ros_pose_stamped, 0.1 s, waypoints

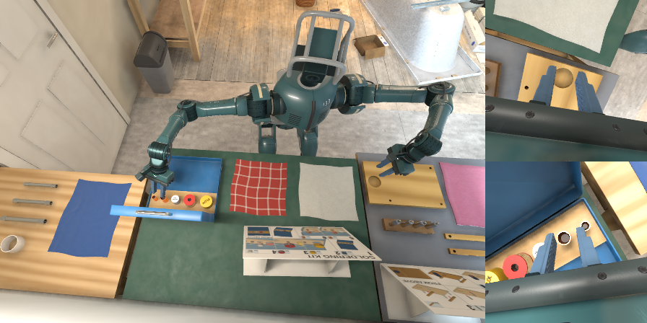R 374 -684 948, 42 -27 -86, -52 -85 1, 30. L 419 235 988, -3 -25 -97, -99 12 -1, 30. Base. Camera 756 -372 1899, -45 5 -89, 13 99 -1
right_pose: {position: {x: 0.3743, y: -0.6844, z: 0.9478}, orientation: {x: 0.930, y: -0.258, z: 0.249, w: 0.077}}
right_gripper: {position: 0.0303}
left_pose: {position: {x: 0.4194, y: 0.2353, z: 0.9876}, orientation: {x: 0.656, y: -0.744, z: 0.087, w: 0.095}}
left_gripper: {position: 0.0296}
base: {forward: 0.0000, left: 0.0000, turn_left: 0.000}

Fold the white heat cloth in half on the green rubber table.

right_pose: {position: {x: 0.3759, y: -0.6091, z: 0.9527}, orientation: {x: 0.959, y: -0.144, z: 0.239, w: 0.057}}
left_pose: {position: {x: 0.4349, y: 0.1701, z: 0.9866}, orientation: {x: 0.632, y: -0.764, z: 0.089, w: 0.100}}
base: {forward: 0.0000, left: 0.0004, turn_left: 0.000}
